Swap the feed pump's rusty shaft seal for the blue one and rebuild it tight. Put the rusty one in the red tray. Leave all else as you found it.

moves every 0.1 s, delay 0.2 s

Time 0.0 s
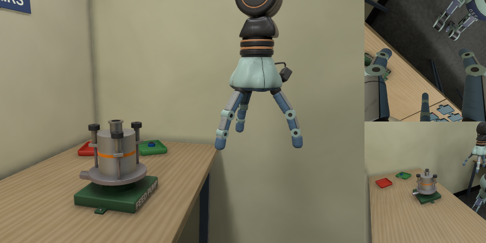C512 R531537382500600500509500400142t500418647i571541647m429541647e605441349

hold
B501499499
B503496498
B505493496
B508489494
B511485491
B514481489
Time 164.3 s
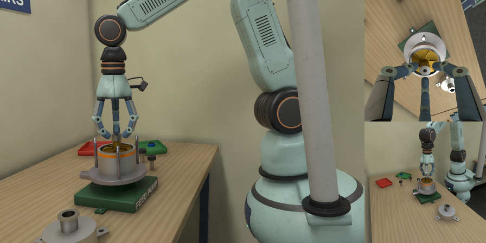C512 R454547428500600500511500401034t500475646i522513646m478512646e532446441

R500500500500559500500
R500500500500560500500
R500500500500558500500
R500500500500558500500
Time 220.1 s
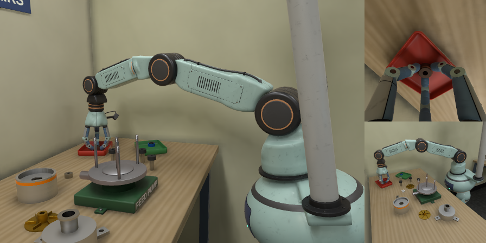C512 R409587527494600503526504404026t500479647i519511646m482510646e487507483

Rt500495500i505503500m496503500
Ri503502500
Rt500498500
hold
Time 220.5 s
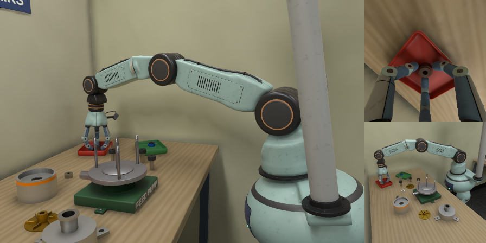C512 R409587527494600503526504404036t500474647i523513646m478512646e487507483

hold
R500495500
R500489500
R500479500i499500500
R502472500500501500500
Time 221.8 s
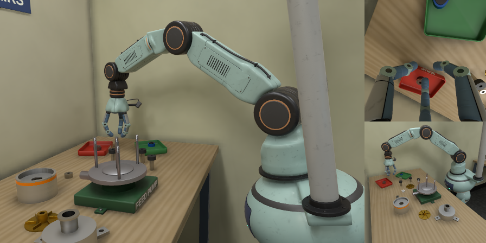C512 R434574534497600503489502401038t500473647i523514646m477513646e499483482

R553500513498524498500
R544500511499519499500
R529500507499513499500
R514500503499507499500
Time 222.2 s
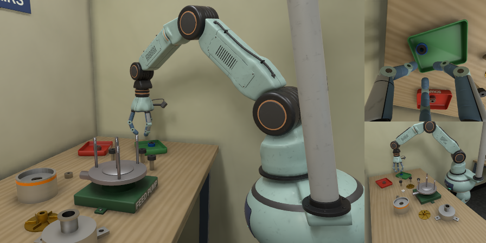C512 R458574540499600501454500411038t500473647i523514646m477513646e510472483

R505501501
hold
hold
hold
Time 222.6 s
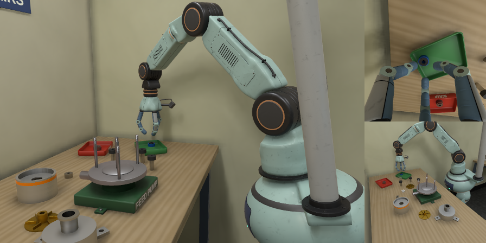C512 R464574541500600500446500416038t500473647i523514646m477513646e514469483

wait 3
R497500498500502500500
R495502495500504500500
R491507492500506500500
R489513490500507500500
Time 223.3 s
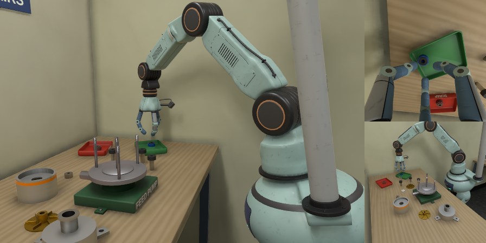C512 R463574540500600500444500417038t500473647i523514646m477513646e514469483

R492517493500505500500
R497517497
R499513500500501500500
R500510500
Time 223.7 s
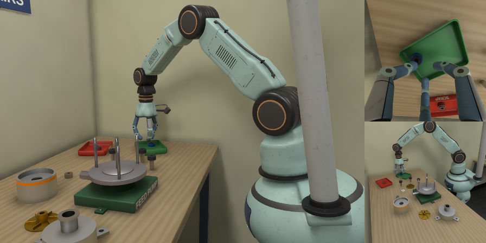C512 R460580537500600500438500422038t500473647i523514646m477513646e511471483

R500506500
R500503499
R500503498
R500503496
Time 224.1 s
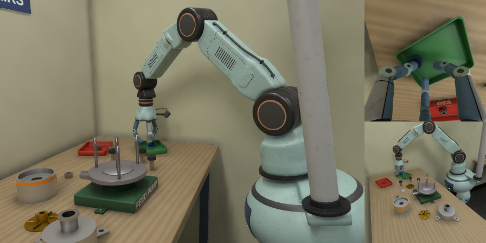C512 R460583537500600500437500422037t500474646i523514646m477513646e510473484

R500503493
R500503490
R501503489
R501503491
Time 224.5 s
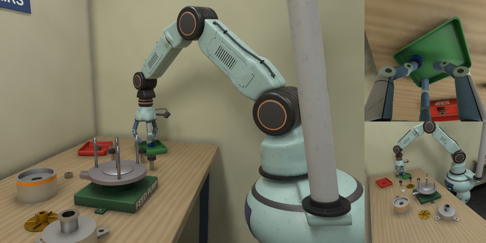C512 R460583535500600501437500422037t500473646i523514646m477513646e510472483

R501503494
R500501497
R500496499
R501490501
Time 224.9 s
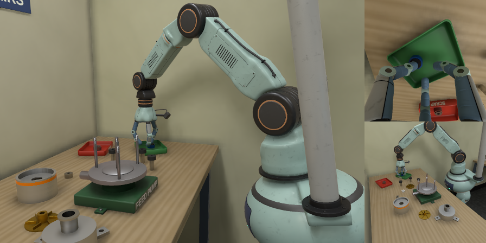C512 R460583532500600501437500422037t500474646i523514646m477513646e510471481

R504489505
R507492508
R508496510
R508498510
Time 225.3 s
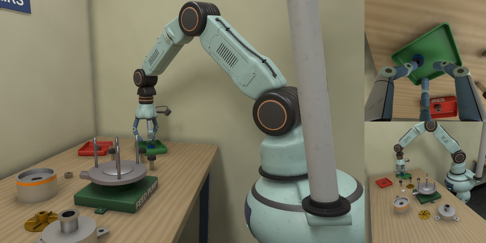C512 R461580533500600500437500422038t500473647i523514646m477513646e511469480

R506500507
R503500504
hold
hold
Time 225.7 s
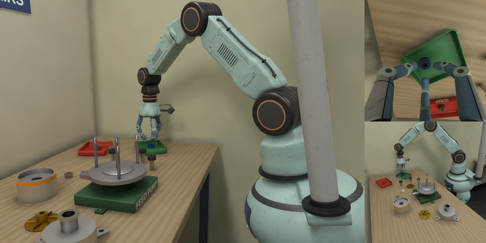C512 R464579537500600500437500422038t500473647i523514646m477513646e513469482

hold
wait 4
R500505499
R500511499
R500516500
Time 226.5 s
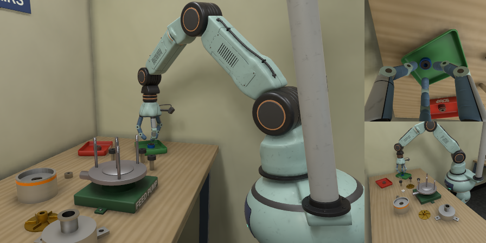C512 R464579537500600500437500422038t500473647i523514646m477513646e513469482

R500517500
R500513500
R500507500
hold
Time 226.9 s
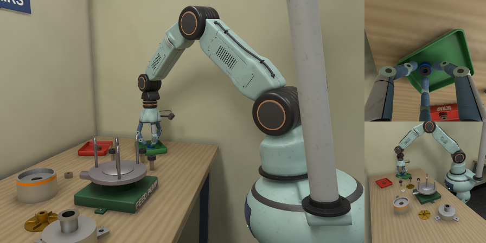C512 R464586537500600500437500422038t500473647i523514646m477513646e511472484

hold
Rt500506500i497498500m504498500
hold
Rt500506500i497498500m504498500
Rt500506500i496498500m504498500
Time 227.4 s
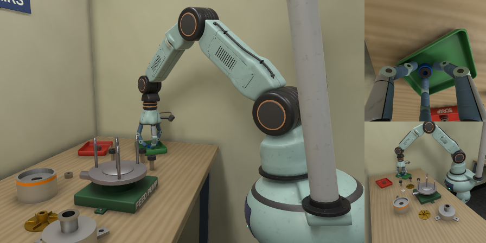C512 R464587537500600500437500422036t500474647i523513646m477513646e511472484

Rt500506500i496498500m504497500
Rt500502499i500499500m501499499
Rt500507496i492494496m509494495
Rt500514493i484490491m517490490
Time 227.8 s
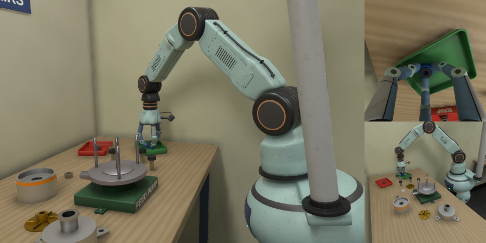C512 R464587537500600500437500422027t500480648i519512647m481512647e511472484

Rt500518491i478487488m522487488
Ri479488488m520488488
Rm520488489
hold
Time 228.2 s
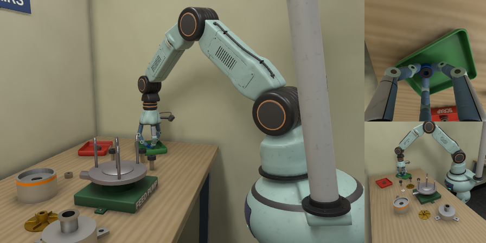C512 R464587537500600500437500422024t500482646i519511646m483510646e511472484

hold
R500497500
R500493500
R501485500
R500477499
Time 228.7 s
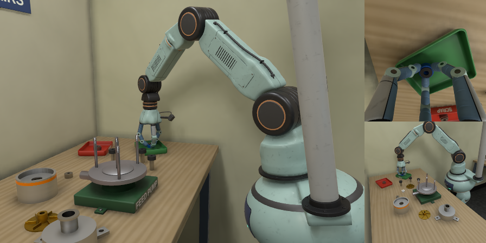C512 R464586537500600500437500422024t500482646i519511646m483510646e511472484

R499470497500499500500
R499467492500498500500
R499467483500496500500
R498467473500493500500
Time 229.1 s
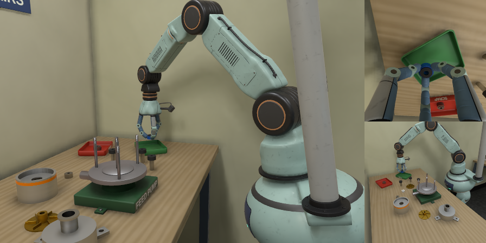C512 R464575536500600500438500421024t500482646i519511646m483510646e513468481

R497467465500491500500
R496467461500490500500
R496467459499490499500
R496468459499490499500
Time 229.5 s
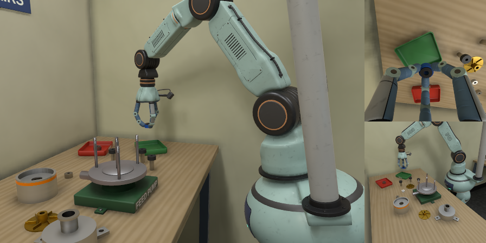C512 R463561523499600501447500415024t500482646i519511646m483510646e519459471

R496471457499489500500
R496476457500489500500
R496484458500489500500i478489488m519489490
R496491459499490500500
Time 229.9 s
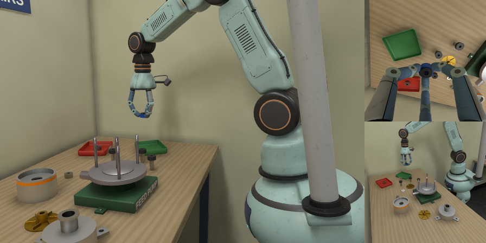C512 R461547505500600500461500408024t500482646i519511646m483510646e526451459

R495496458499490499500
R496499459499490499500
R496501459499489500500
R496500458499489500500
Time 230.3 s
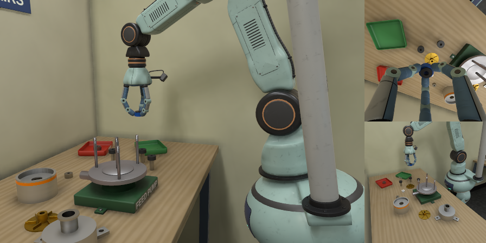C512 R459544486500600501477501403024t500482646i518512646m483510646e531447451

R496500459500490500500t500516492i479487487m520489488
R495500459500490500500
R495500458499489500500
R496500459499490500500
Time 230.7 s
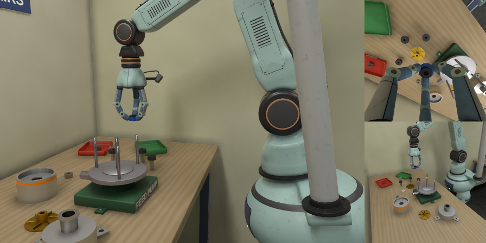C512 R458544467500600501493501400024t500482646i519511646m483510646e535445447

R496500458499490500500
R496500459499489500500
R495500459499489500500
R495500460499490500500
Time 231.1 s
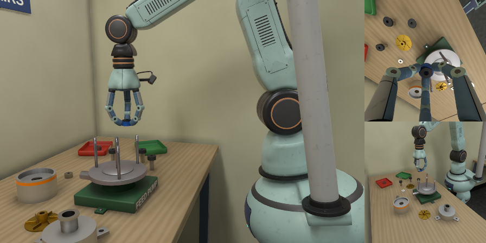C512 R456544449500600501509501400024t500482646i519511646m483510646e535445444

R496500465499491500500
R497500472499493500500
R498501482500496501500i478489487m520490489
R499502491500498501500
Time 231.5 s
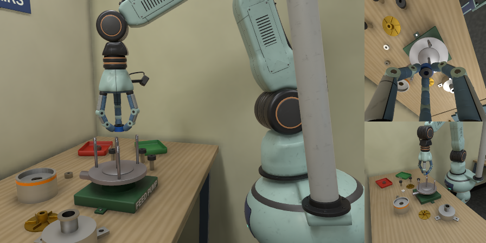C512 R454544432500600500523500403024t500482646i519511646m483510646e534445442

R500503496499499500500
R500504499
hold
hold
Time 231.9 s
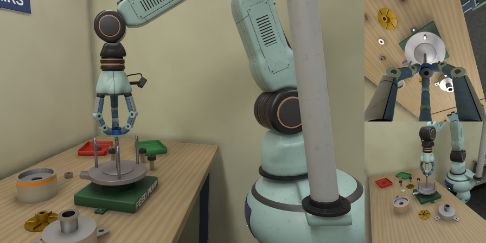C512 R454545428500600500526500404024t500482646i519511646m483511646e533446441

hold
R500500501t501519490i474486484m523487486
R500501502t501519490i473486483m524487486
R500502502
R499504501t501519490
R499506501t501519490i473485483
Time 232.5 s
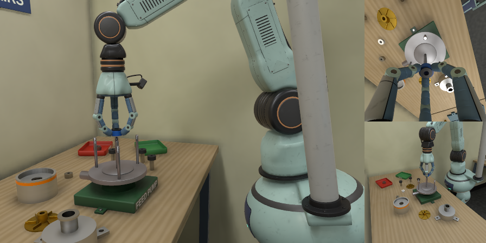C512 R454545429500600500526500403023t500482646i518511646m483510646e532446441

R500506500t501519490
R500505500
R500503500
R500502500
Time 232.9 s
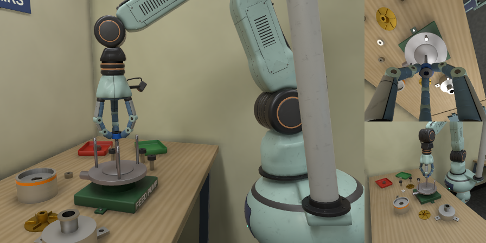C512 R454548429500600500526500403023t500482646i518511646m483510646e531446441

hold
hold
hold
R500503500
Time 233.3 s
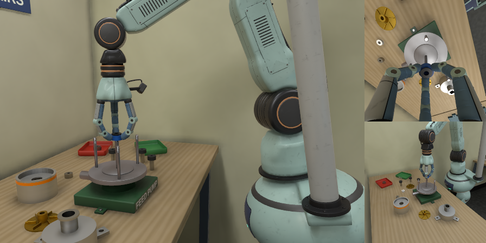C512 R454548429500600500526500403023t500482646i518511646m483510646e531446441

R500507500
R500514500
R500521499
R501523499
R501523499
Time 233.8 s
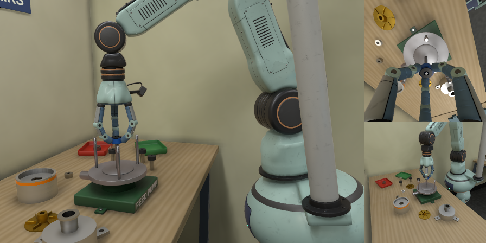C512 R454552429500600500526500403023t500482646i518511646m483511646e530447441

R501521499
R501518499
R501512499
R501506499t501515493i479489488m519491490
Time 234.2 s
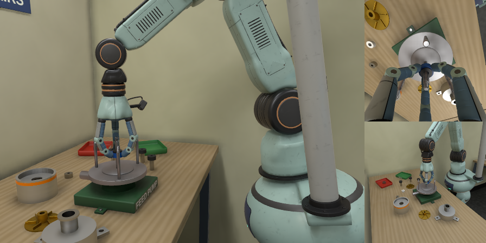C512 R454561429500600500526500403023t500482646i518511646m483510646e525449440

Rt500505498i493496497m507497497
Rt500499500i501500500m499500500
Rt500497500i503502500m498501500
Rt500497500m498502500
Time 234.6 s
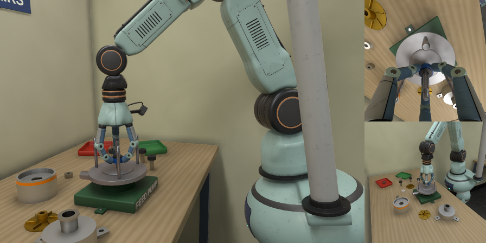C512 R454564428500600500526500403025t500481646i519511646m482511646e524449440

hold
Ri499500500
hold
Rm500499500
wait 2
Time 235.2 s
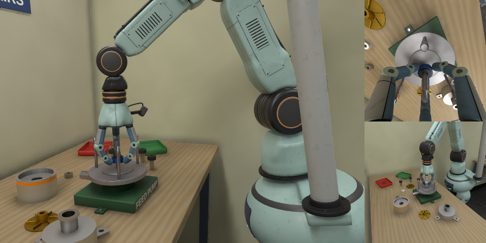C512 R454565428500600500526500403031t500478647i520513646m480512646e523450440

R500498500t500498500i501500500
R500495500i501500501m499501501
R500490500t500498500i502500501
R500487500
R500490500
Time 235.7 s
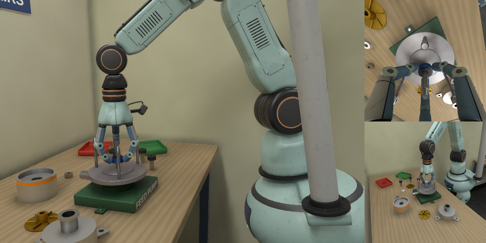C512 R454563428500600500526500403032t500476647i521513646m479512647e524449440

R500494500
hold
hold
Rt500505500i496498500m505497500
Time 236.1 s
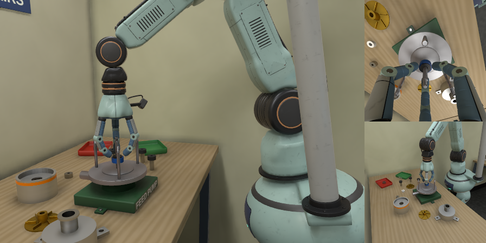C512 R454559428500600500526500403034t500475647i521512647m478513647e526448440

R500500500
R500499500t500505500i496497500m505497500
Rt500505500i496497500m504497500
Rt500502499i497498499m503498498
Rt500505498i493496497m508496496
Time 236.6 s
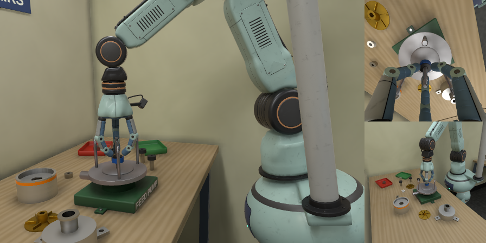C512 R454559428500600500526500403024t500480647i518510647m483510647e526448440

Rt500501500i498499499m503499499
R500499500t500504499i495498498m505497498
R500498500t500503499i496498499m504498499
R500498500t500498501i503502502m497502502
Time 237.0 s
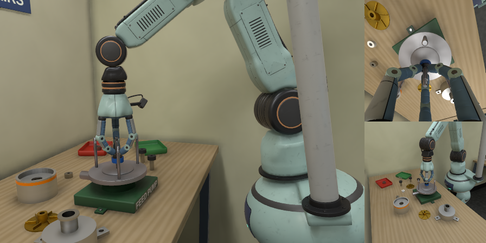C512 R454559428500600500526500403013t500485645i513507645m489507645e526448440

Ri503502502m495502502
R500500500t500497502m495502502
R500502500m498501501
R500505500
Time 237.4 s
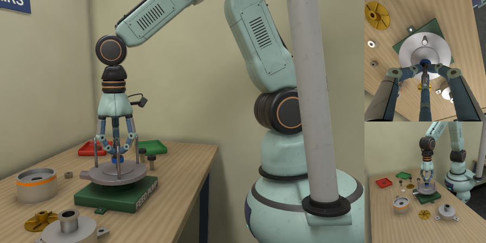C512 R454558428500600500526500403014t500484646i513508646m488507646e527448440

R500508500
R500509500
R500510500
R500511500
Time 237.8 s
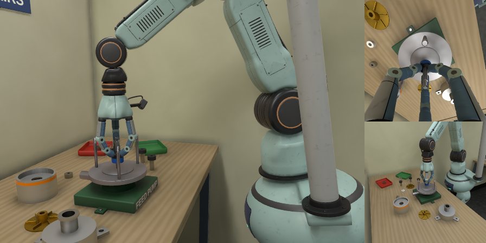C512 R454560428500600500526500403017t500483647i514508646m485508647e526448440

R500513500t500501499i501500501
R500515500m501500500
R500515500
R500515500i501500502
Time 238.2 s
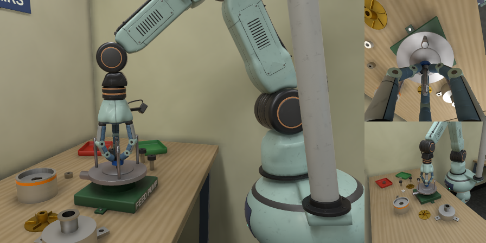C512 R454563428500600500526500403017t500483647i514508646m485508647e524449440

R500515500i500501501m501499500
R501516500t500504499i496499499m505497498
R500519501t500506498i495498499m508496497
R500520501
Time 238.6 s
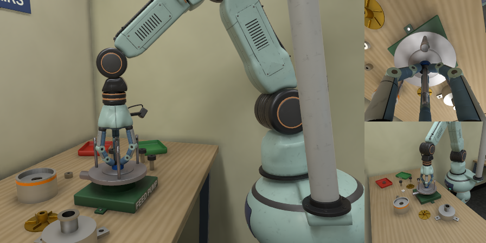C512 R454566428500600500526500403017t500483647i514507645m485508646e522450440

R500521501
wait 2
R501519501
R501517501
R501512500
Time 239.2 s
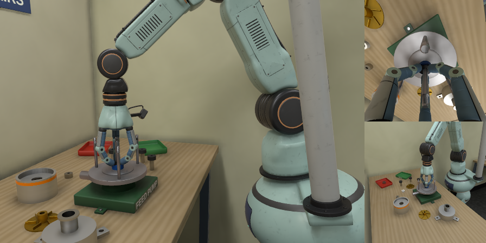C512 R454566428499600499526500403017t500483646i514507643m486508645e522450440

R501508500
R500506501
R500505501t500504498i496498499m506497498
R500504500t500501499i499499499m502499499
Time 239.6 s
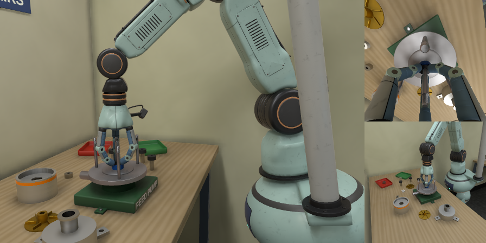C512 R454566428499600499526500403016t500483646i514507644m485508646e523450440

R501502500t500498500i501500499m499500499
R501497500t500496501i503501500m497501500
R500493500t500495500i505502500m495503500
R500492500t500491500i507504501m492505500
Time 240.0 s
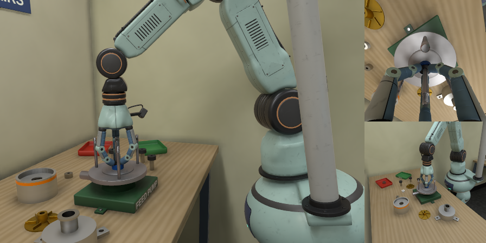C512 R454566428500600500526500403018t500482646i514507644m485508646e523450440

R500494500t500493500i506505502
R500497500i505504502m496503501
hold
hold
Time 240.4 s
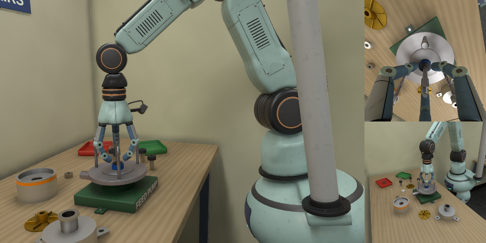C512 R454563428500600500526500403035t500473647i521512645m478513646e524449440

R500500500
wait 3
R500495500
R500489500
R500476500
R500465500
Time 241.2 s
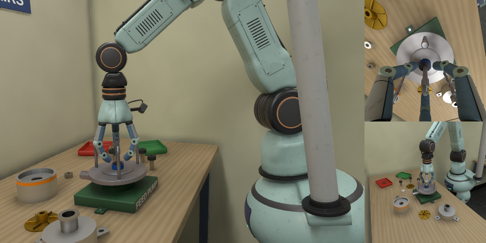C512 R454562428500600500526500403038t500473647i523513646m477514647e525449440

R500462500
R500467501m501499500
R496477505t500504499i496498499m505497498
R492488512t500503500i498499500m502499500
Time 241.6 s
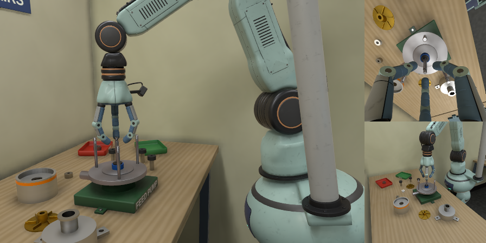C512 R454548428500600500526500403038t500473647i523513646m477514647e531446441

R484498523t500503499i496498499m504498499
R477507533t500499500i501501500m499501500
R472519540t500500501i501501501
R471530543i501501501m499501501
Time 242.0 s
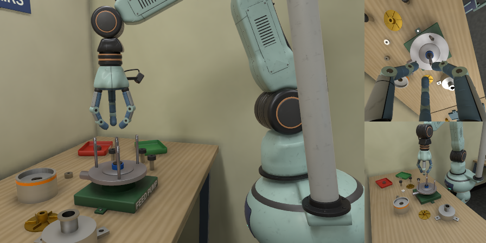C512 R450542434500600500526500403031t500476646i521512646m480512646e531446442

R471538543
R470544544
R472545542
R475544538
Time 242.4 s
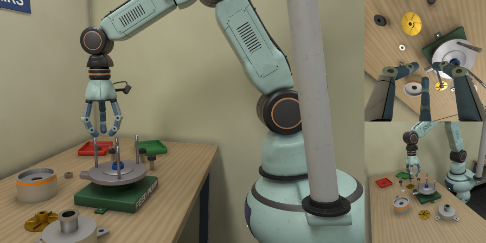C512 R438554452500600499526499403033t500476647i521512647m479513647e516454446

R482536527
R489526515
R495516506
R499508501
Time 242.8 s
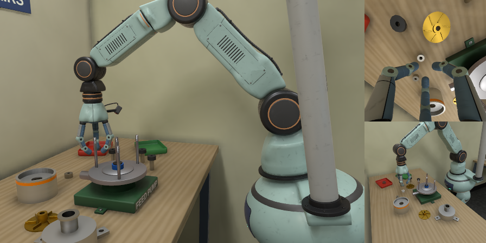C512 R427572468501600499526499403033t500476647i521512647m479512647e502466453

hold
R500501500
hold
R500500500
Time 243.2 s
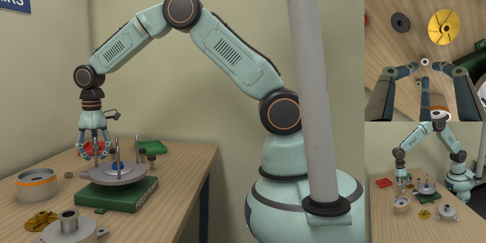C512 R426576469500600500526500403033t500476647i521512647m479512647e499468454

hold
hold
hold
R500504500
R500509500
